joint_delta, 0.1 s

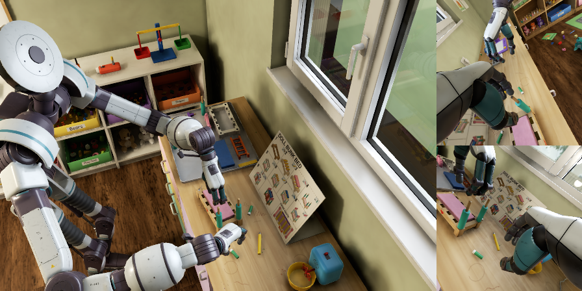R joints 62 52 -39 89 87 -57 -35, 779 -302 208, 11 14 -98, 61 77 18, 40, tips 22 27 153, 34 88 154, 9 88 154. L joints 63 16 -42 101 48 -82 -5, 697 -85 228, 0 0 -100, -53 85 0, 42, tips 21 -27 153, 34 -89 154, 9 -90 154. Torso joints 496. Base. Camera 843 -1106 1564, -8 70 -71, 100 6 -5

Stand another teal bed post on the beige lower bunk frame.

R500500500500500500500499t500500500i500500500m500500500 L468551525570502481535501t500500500m500500500 B500500500
